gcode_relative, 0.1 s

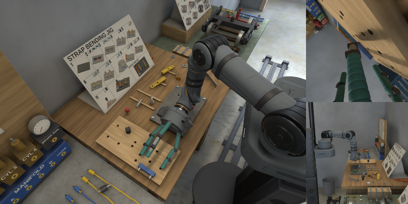R 421 228 73, 22 94 -26, -7 -25 -97, 93. Base. Camera 298 487 741, 25 -58 -77, -93 -37 -2

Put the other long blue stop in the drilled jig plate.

G91 G1 X0.5 Y5.9 Z-3.0
